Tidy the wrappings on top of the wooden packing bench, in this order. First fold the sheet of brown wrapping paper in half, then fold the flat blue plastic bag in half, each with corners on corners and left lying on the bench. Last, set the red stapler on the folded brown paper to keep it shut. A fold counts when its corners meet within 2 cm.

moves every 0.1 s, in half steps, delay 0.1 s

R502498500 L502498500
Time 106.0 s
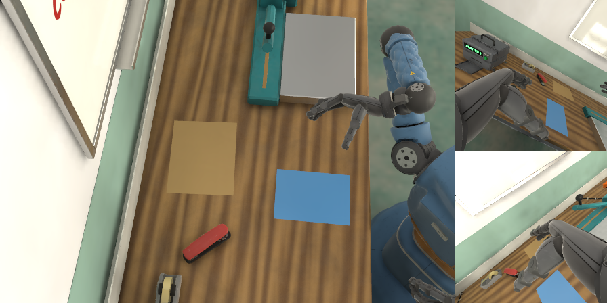C562 R558790418432544441437507577096t517487622i529606624m506607625r482607621e614804495 L613802332466549580590491543096t517513622i529394624m506393625r482393621e684834261

R504494502 L504494502
R504486504e506486500 L504488502e498496504
R506478504e512474501 L506478504e498490506
R508470504e514462503 L506468504e501482510
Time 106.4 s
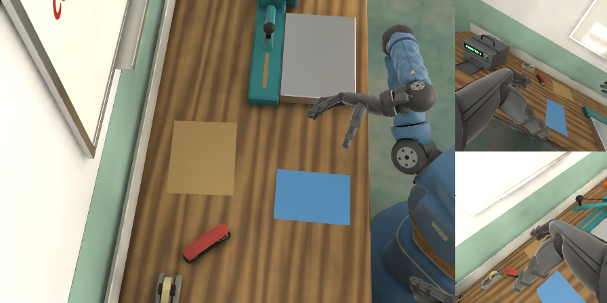C562 R558788418432544441437507577096t517487622i529606624m506607625r482607621e616801495 L614800332466549580590491543096t517513622i529394624m506393625r482393621e684832262

R506462502500500502500e514454503 L504462502498500502500e505474512
R504454502e516446501 L504454502e505468514
R502448502e516442499 L504448502e503462516
R502446502e516442497 L502446502e503458516
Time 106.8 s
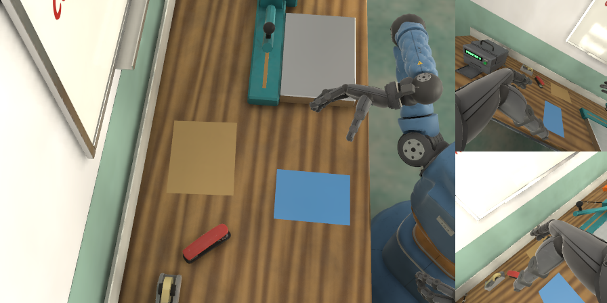C562 R559778419432543441437507577096t517487622i529606624m506607625r482607621e620790496 L614790333466550580590492543096t517513622i529394623m506393625r482393621e684824265

R504454502498500500500e512448499 L502456502e507466512
R504460500e508450502 L502462500e507470512
R502456500e510446499 L502456500e507466512
R502456502e510446499 L504456502e507464512
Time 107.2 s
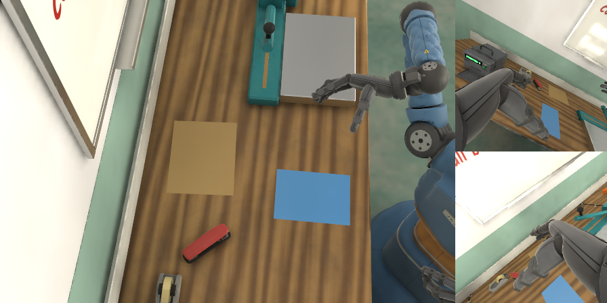C562 R559768419432543441437507577096t517487622i529606624m506607625r482607621e623779496 L614780333466550580590492543096t517513622i529394624m506393625r482393621e686816268

R502458502e508448500 L502458502e507466512
R502456500e508448498 L502456500e507464512
R502458500e508448498 L502458500e507466512
R504458502e508448500 L502458500e505466512
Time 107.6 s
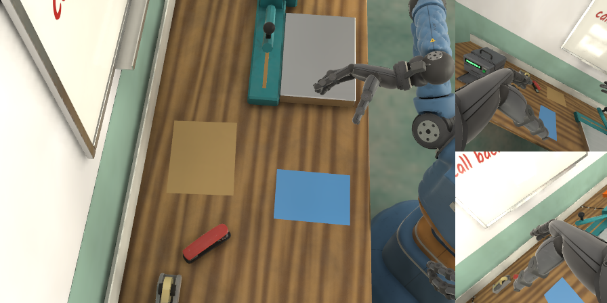C562 R559759419432543441437507577096t517487622i529606624m506607625r482607621e626768497 L614771333466550580590492543096t517513622i529394624m506393625r482393621e688808271

R504458502e506448500 L502458500e507464512
R502456500e506446498 L502456500e507464512
R502454500e506446496 L502456500e505462512
R502456500e506448498 L502458500e505464510
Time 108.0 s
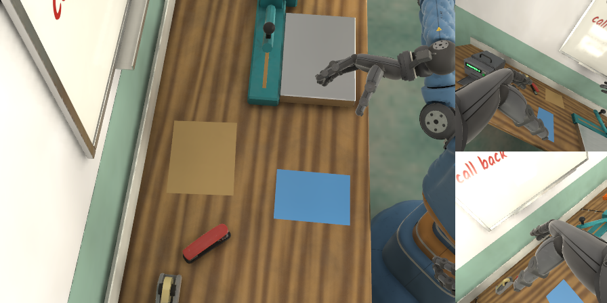C562 R559750419432543441437507577096t517487622i529606624m506607625r482607621e628756497 L614762332466550580590492543096t517513622i529394624m506393625r482393621e689799273

R502458500e506450498 L502458502e505464510
R502456500e506450496 L502456500e505464510
R502460500e504452498 L502460500e505466510
R502458500e504452498 L502458500e503464510
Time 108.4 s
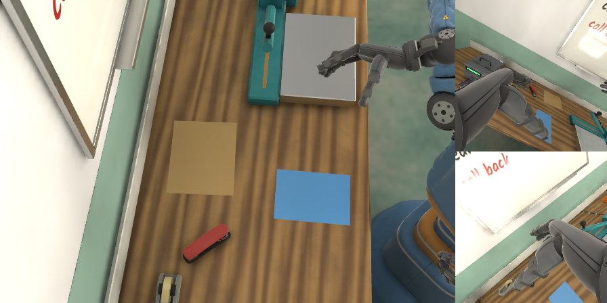C562 R559742419432543441437507577096t517487622i529606624m506607625r482607621e629748497 L614754332466550580590492543096t517513622i529394624m506393625r482393621e690793275

R502458500e504452496 L502458500e503464510
R502460500e502452496 L502460500e503466510
R502458500e502452496 L502460500e501464510
R502458500e504452496 L502460500e501466510
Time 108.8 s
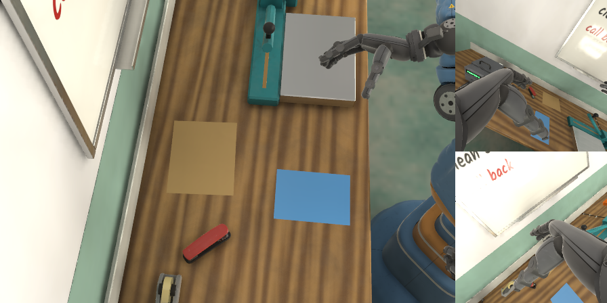C562 R559732418432543441437507577096t517487622i529606624m506607625r482607621e630735497 L614745332466550580590492543096t517513622i529394624m506393625r482393621e691782278

R502460500502500500500e502452496 L502460500502500500500e501466510
R500460500e500452496 L502460500e501464510
R500464500e500454498 L502464500e500468508
R502472500e500458500 L502472500e500474506
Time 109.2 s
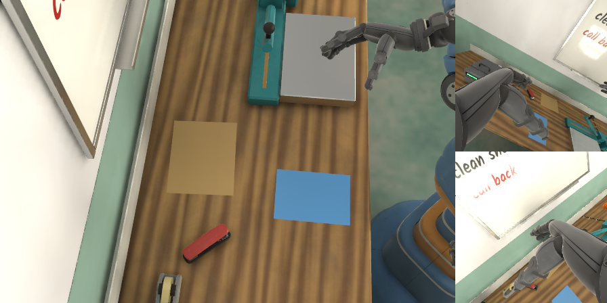C562 R558724418432544441437507577096t517487622i529606624m506607625r482607621e631725497 L614737332466549580590491543096t517513622i529394624m506393625r482393621e691775280

R502480500e498472498 L500480500
Re498486498 L500490498
hold
R502496500
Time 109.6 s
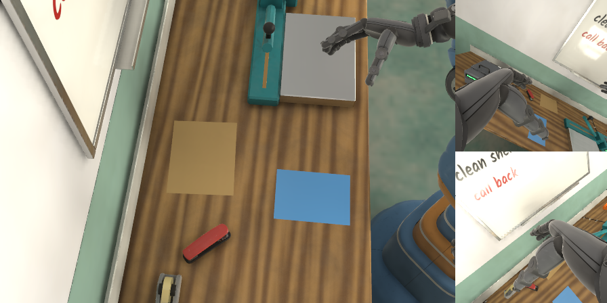C562 R558722418432544441437507577096t517487622i529606624m506607625r482607621e631721497 L613735332466549580590491543096t517513622i529394624m506393625r482393621e692773280

hold
hold
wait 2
R500494504
R497490510500498500500
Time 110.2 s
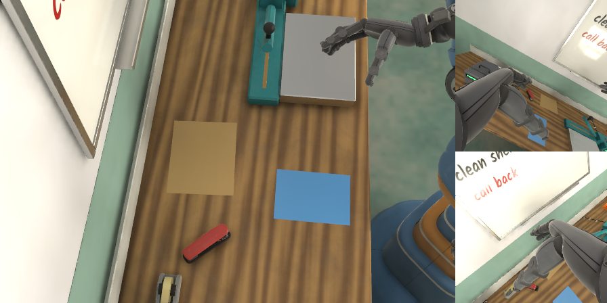C562 R558722418432544441437507577096t517487622i529606624m506607625r482607621e631722497 L613734332466549580590491543096t517513622i529394624m506393625r482393621e692773280

R491486519
R485484525500496500500e481520515
R482482531500496500500e473528519
R474482539498496500500e473530521
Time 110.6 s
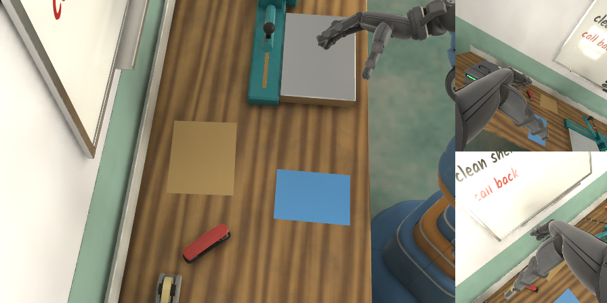C562 R555720422434544439435507576096t517487622i529606624m506607625r482607621e628726501 L613734332466549580590492543096t517513622i529394624m506393625r482393621e692773280

R468482546498496498500e471534524
R465484552500494498500e467542524
R459490558502494498500e463550524
R453496565502494498500e459556524
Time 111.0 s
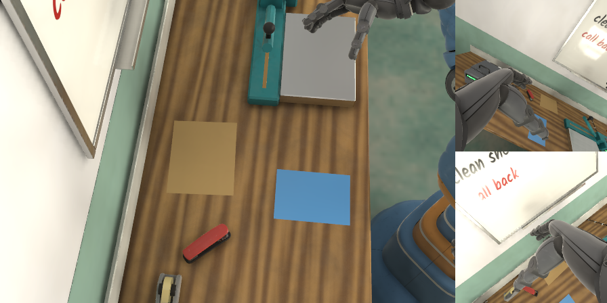C562 R547717433437545436432508573096t517487622i529606624m506607625r482607621e621736506 L613734332466549580590491543096t517513622i529394624m506393625r482393621e692773280

R448504571500494498500e457560524
R442516573502492496500e455566520 Le494502502
R438530573504492494500e453572515
R432544572504492492500e452576509
